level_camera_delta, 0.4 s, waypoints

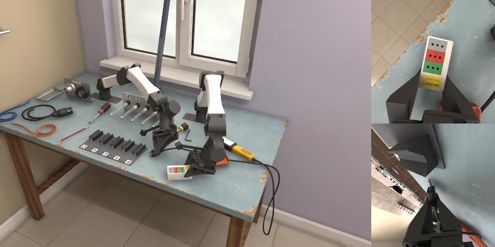R -99 828 1080, 4 57 -82, 45 73 52, 14. L 28 828 961, -40 91 -7, -10 3 99, 50. Camera 853, 2 53 85, 100 -3 0

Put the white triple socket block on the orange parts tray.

R500500501500500500490 L500495502500500500490
